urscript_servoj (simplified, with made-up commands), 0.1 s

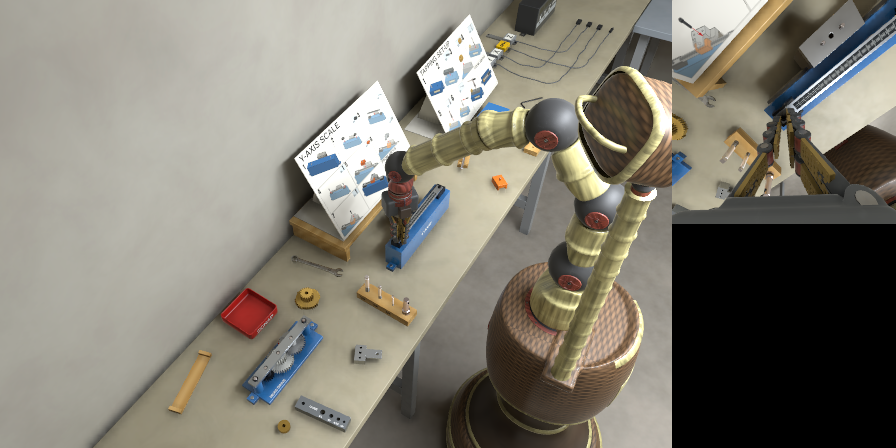R joints -3 -2 30 103 0 48 -134, 508 24 123, 1 -1 -100, -68 -73 0, 7. Torso joints 163. Base. Camera 13 1050 1472, 38 -54 -75, -86 -51 -7
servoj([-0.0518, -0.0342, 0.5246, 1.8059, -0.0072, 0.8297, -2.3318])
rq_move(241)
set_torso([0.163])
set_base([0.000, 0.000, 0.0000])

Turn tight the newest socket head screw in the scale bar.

servoj([-0.0542, -0.0316, 0.5235, 1.8025, -0.0089, 0.8323, -2.2234])
rq_move(255)
set_base([0.000, 0.000, 0.0001])
